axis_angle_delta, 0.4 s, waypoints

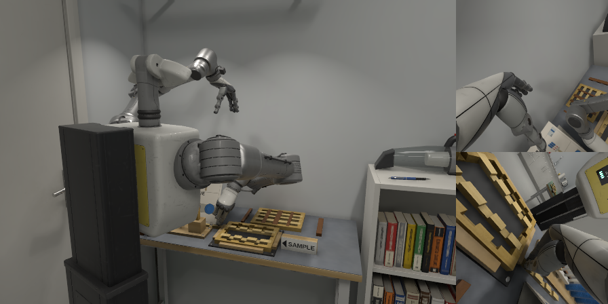R 462 103 31, -16 36 -92, -93 -37 2, 0, tips 17 42 135, 18 54 135, 7 48 70, -11 45 62. L 571 154 501, 0 0 -100, -100 0 0, 104, tips 9 10 133, 25 -112 135, 6 -113 135, -11 -113 131. Base. Camera -499 -770 602, 74 64 -20, 65 -76 -1

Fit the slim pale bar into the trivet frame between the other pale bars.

right position: 0.0 0.2 0.5; rotation: -0.16 0.06 0.99 0.2; gripper: 1.4; thumb: -0.2 -1.3 -0.1; index: -0.2 1.9 0.1; middle: 0.0 0.0 1.0; ring: 0.0 -0.2 0.9
left position: 0.0 0.0 0.0; rotation: 0.94 0.34 0.03 0.1
base: 0.0 0.0 0.0
